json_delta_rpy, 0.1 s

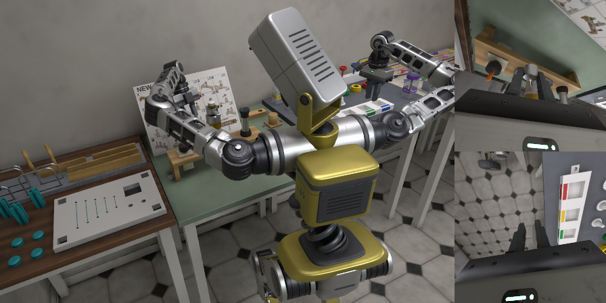R 361 -380 981, 0 0 -100, 96 29 0, 20. L 479 304 942, -34 -18 -92, 48 -88 -1, 28. Base. Camera -628 356 1535, 82 -13 -56, -21 -97 -8

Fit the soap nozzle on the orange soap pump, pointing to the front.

{"left": {"position": {"x": -19.5, "y": 10.0, "z": 8.4}, "rotation": {"roll": -0.5, "pitch": 1.3, "yaw": -6.5}, "grip": 0.21}}
